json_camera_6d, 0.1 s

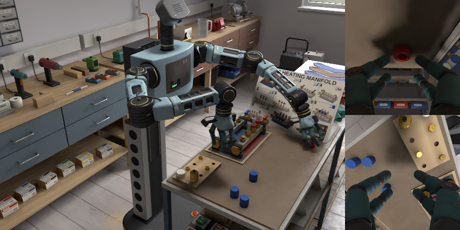R 192 113 1330, 2 89 46, -40 -41 82, 37, tips 19 -27 131, 19 27 131, -19 26 131, -19 -26 131. L 662 122 1579, 42 90 12, 59 -38 71, 41, tips 19 29 131, 19 -29 131, -19 -29 131, -19 29 131. Base. Camera 889, -2 -89 -46
{"right": {"position": [0.192, 0.113, 1.330], "rotation": [-0.917, 0.202, -0.343, -0.398, -0.412, 0.820], "gripper": 0.037, "thumb": [0.019, -0.027, 0.131], "index": [0.019, 0.027, 0.131], "middle": [-0.019, 0.026, 0.131], "ring": [-0.019, -0.026, 0.131]}, "left": {"position": [0.662, 0.122, 1.579], "rotation": [-0.685, 0.227, 0.693, 0.594, -0.376, 0.711], "gripper": 0.041, "thumb": [0.019, 0.029, 0.131], "index": [0.019, -0.029, 0.131], "middle": [-0.019, -0.029, 0.131], "ring": [-0.019, 0.029, 0.131]}, "base": [0.000, 0.000, 0.000]}

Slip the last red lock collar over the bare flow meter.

{"right": {"position": [0.192, 0.113, 1.330], "rotation": [-0.917, 0.202, -0.343, -0.398, -0.413, 0.820], "gripper": 0.037, "thumb": [0.019, -0.027, 0.131], "index": [0.019, 0.027, 0.132], "middle": [-0.019, 0.027, 0.131], "ring": [-0.019, -0.027, 0.131]}, "left": {"position": [0.661, 0.130, 1.583], "rotation": [-0.684, 0.230, 0.693, 0.593, -0.377, 0.711], "gripper": 0.041, "thumb": [0.019, 0.029, 0.131], "index": [0.019, -0.029, 0.131], "middle": [-0.019, -0.029, 0.131], "ring": [-0.019, 0.029, 0.131]}, "base": [0.000, 0.000, 0.000]}
